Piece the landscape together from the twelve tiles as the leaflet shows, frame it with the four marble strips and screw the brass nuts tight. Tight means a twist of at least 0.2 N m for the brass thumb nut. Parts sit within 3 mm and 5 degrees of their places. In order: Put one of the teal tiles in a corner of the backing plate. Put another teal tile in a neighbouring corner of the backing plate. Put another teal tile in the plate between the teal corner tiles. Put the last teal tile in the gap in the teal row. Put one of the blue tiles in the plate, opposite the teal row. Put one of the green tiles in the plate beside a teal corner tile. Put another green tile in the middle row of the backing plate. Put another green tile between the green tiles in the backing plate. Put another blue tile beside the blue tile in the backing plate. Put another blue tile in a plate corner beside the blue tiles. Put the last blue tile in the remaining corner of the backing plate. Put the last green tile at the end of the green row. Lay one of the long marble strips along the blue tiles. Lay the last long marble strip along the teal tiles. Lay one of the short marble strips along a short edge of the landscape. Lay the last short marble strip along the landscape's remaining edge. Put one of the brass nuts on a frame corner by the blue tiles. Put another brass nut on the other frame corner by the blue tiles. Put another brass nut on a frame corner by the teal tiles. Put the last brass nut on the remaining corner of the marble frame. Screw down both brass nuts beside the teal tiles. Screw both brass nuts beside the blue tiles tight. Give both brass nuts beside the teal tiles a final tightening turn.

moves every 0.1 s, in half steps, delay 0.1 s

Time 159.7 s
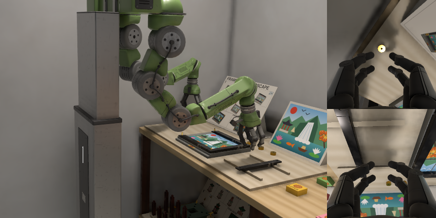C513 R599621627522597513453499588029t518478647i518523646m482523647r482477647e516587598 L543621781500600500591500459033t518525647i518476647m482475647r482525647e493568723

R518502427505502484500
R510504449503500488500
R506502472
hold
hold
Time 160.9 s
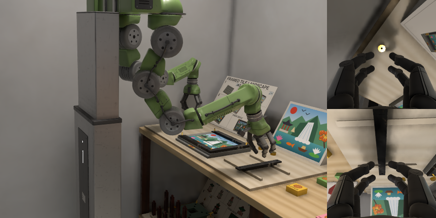C513 R605622611533593517453500588029t518478647i518523646m482523647r482477647e512590595 L543621781500600500591500459033t518525647i518476647m482475647r482525647e493568723

hold
Lt500502501i500497501m500498501r500502501
Lt500514503i500486503m500486503r500514503
Lt500528504i500468504m500468504r500532504
Lt500540500i500461500m500461500r500542499
Lt500533497i500465496m500465496r500535496
hold
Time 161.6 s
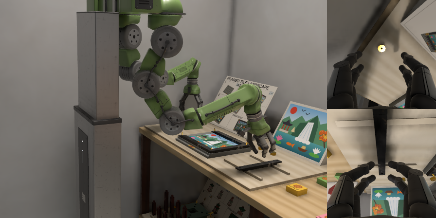C513 R605622611533593517453500588029t518478647i518523646m482523647r482477647e512590595 L543621781500600500591500459104t518560650i518441650m482441650r482560650e493568723

Lt500510497
hold
hold
R498514500502500500500 Lt500494500i500503500m500503500r500498500
R498532500 Lt500486500i500509500m500508500r500492500
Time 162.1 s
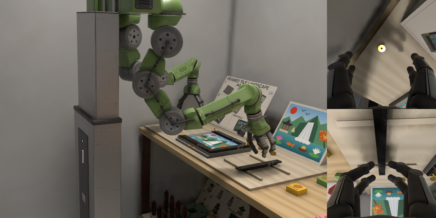C513 R605622611533593518453500588029t518478647i518523646m482523647r482477647e512590595 L543621781500600500591500459126t518575646i518427647m482427647r482573647e493568723

R500542500 Li500512500m500512500r500488500
R500542500 Lt500491500i500511500m500511500r500489500
R498536500 Lt500494500i500511500m500511500r500490500
R496524498 Lt500495500i500511500m500511500r500489500
R498512498 Lt500495500i500511500m500511500r500489500
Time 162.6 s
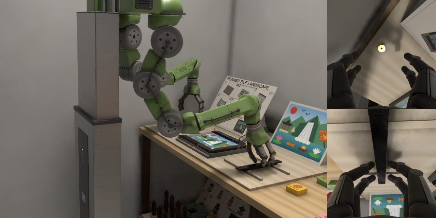C513 R605633612533593518453499588029t518478647i518523646m482523647r482477647e510592595 L543621781500600500591500459098t518558647i518444647m482443647r482557647e493568723

Lt500494500i500511499m500511500r500490500
Lt500493500i500511494m500511495r500489496
Lt500492500i500512489m500511490r500489492
Lt500492498i500513485m500512484r500488486
Lt500491494i500511489m500511488r500489487
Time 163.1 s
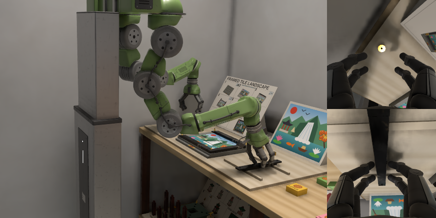C513 R605634612533593518453499588029t518478647i518523646m482523647r482477647e509592595 L543621781500600500591500459068t518547647i518463639m482462640r482539641e493568723

Lt500491492i500503495m500505494r500490492
Lt500491489i500503499m500504499r500497497
Lt500489489i500503500m500503500r500497499
Rt500505500i500495500m500495500r500505500 Lt500491493
Lt500499503i500504499m500504499r500495499
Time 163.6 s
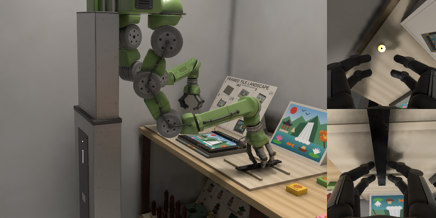C513 R605634612533593518453499588029t518478647i518523646m482523647r482477647e509592595 L543621781500600500591500459043t518531632i518472631m482472631r482528631e493568723

Rt500505500i500495500m500494500r500505500 Lt500506504i500501500m500501500r500499500
Rt500502499i500497499m500497499r500503499 Lt500500498
Rt500507497i500490496m500491496r500509496 Li500499500
Rt500512495i500482493m500484493r500516493 Lt500496496
R498486498t500514494i500481492m500484493r500516493 L498510498t500498499
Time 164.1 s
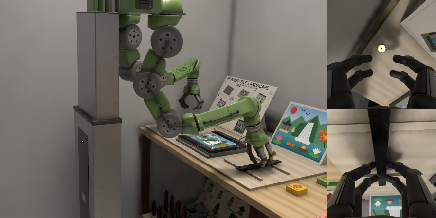C513 R605634612533593518453499588022t518481646i518519646m482513644r482487644e509592595 L543621781500600500591500459040t518529631i518474631m482474631r482526631e493568723

R498466498t500515495i500480493r500511496 L498530498t500498500
R491448509500488500500i500480492m500493497 L498540500
R480438531500470500500 L498538500
R470448548500452500500t500513495 L498526500
R465470558500440500500t500512495i500482493m500495498r500505498 L498512498
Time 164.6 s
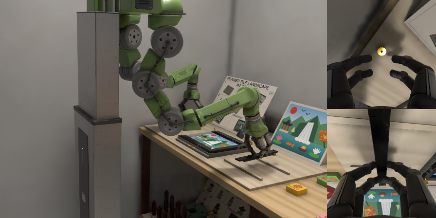C513 R602623616530593523441500581020t518482647i518519646m482506642r482494642e510590595 L543629781499600500591500459038t518527631i518473630m482473631r482526631e493570723

R461490561500436500500t500511496i500484494m500497499r500503499
R459496565500432500500t500510496i500485495r500502499e506484504 Le500502500
R457498569502428500500i500486495m500498499r500501499
R456498575502424500500t500509497m500499500r500501500
R452498579502420500500i500487496r500501500
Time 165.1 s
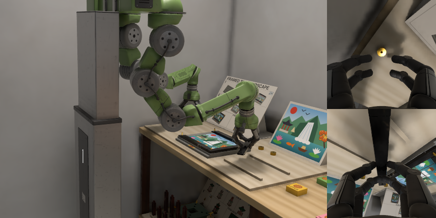C513 R591621634512593536405500531021t518482647i518519646m482507642r482493642e512587596 L543630781500600500591500459038t518527631i518473630m482473631r482526631e493571722

R449498584500414500500
R447496590500410500500r500501500
R445496594502408500500t500508497i500488496m500499500
R444496596502406500500m500501500r500499500
R442496598502404500500t500507497i500489496
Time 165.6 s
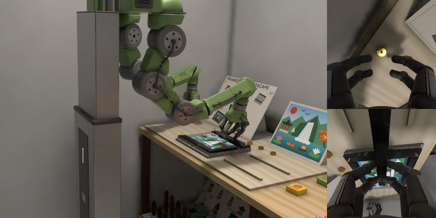C513 R576621658482593533412500452021t518482647i518519647m482507643r482493643e520582602 L543630781500600500591500459038t518527631i518473630m482473631r482526631e493571722

R442496600500404500500t500507498i500490497
R442496600500404500500i500489496
R442496600502404500500t500509497i500487496m500498500r500502500
R440496600502404500500i500487495
R440496598502406498500m500499500r500501500
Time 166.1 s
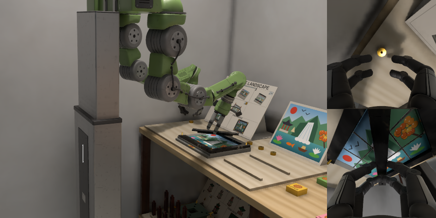C513 R560621684462592506483499401021t518482647i518519647m482507643r482492643e531571621 L543630781500600500591500459038t518527631i518473630m482473631r482526631e493571722

R443498592502412498500t500508497i500489496m500501500r500499500
R452504575502428498500t500507497i500491497m500502500r500498500
R470512548504454498500t500506498m500502501r500497501
R486512521504476498500r500498501
R496506504t500509497i500488496m500498499r500502499
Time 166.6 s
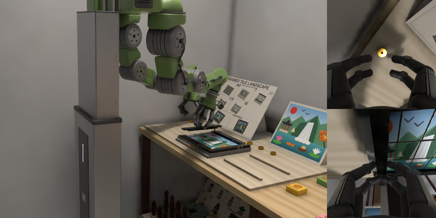C513 R549623703466592483545500411022t518482647i518519647m482509644r482491644e533559645 L543630781500600500591500459038t518527631i518473630m482473631r482526631e492571722

hold
hold
hold
hold
hold
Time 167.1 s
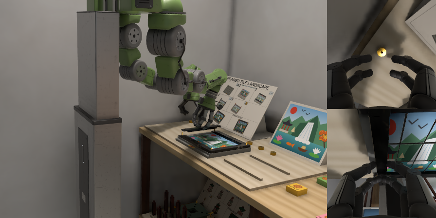C513 R548623703467593483547501412021t518482647i518519647m482507643r482492643e532559646 L543630781500600500591500459038t518527631i518473630m482473631r482526631e492571722

R498500502
R496500506498500500500
R494500506
R493498508
R493500508
